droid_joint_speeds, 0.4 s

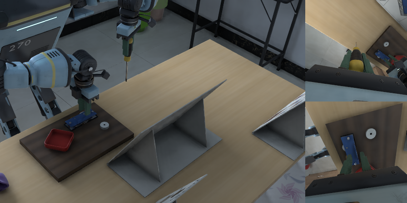R joints 123 15 -98 98 92 -84 -8, 468 -13 869, 0 -1 -100, 100 1 0, 25. L joints 132 50 -82 117 -75 102 90, 437 222 1022, 0 0 -100, 37 -93 1, 29. Torso joints 371. Base. Camera 1439 -730 1895, -52 58 -63, 70 71 8

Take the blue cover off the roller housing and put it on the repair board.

[-0.02, 0.00, -0.01, 0.01, -0.02, 0.02, 0.00, 0.78, 0.00, 0.00, 0.00, 0.00, 0.00, 0.00, 0.00, 1.00, 0.000, 0.000, 0.000, 0.000]
